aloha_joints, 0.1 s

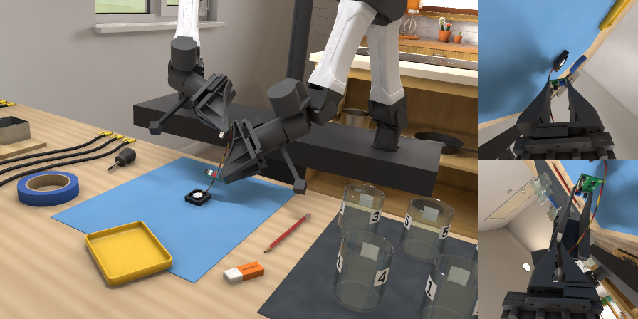R joints 30 15 136 -40 45 -64, 411 13 132, 21 94 -25, -68 -4 -73, 3. L joints 28 23 137 -38 65 -63, 449 48 46, 48 -74 -48, 76 7 65, 29. Camera 1168 406 404, -84 -39 -37, -45 89 7
[0.495, 0.402, 2.383, -0.660, 1.132, -1.092, 0.38, 0.530, 0.259, 2.372, -0.702, 0.786, -1.109, 0.05]

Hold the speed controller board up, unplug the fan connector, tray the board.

[0.479, 0.414, 2.285, -0.619, 1.172, -0.982, 0.25, 0.530, 0.219, 2.372, -0.636, 0.816, -1.061, 0.00]
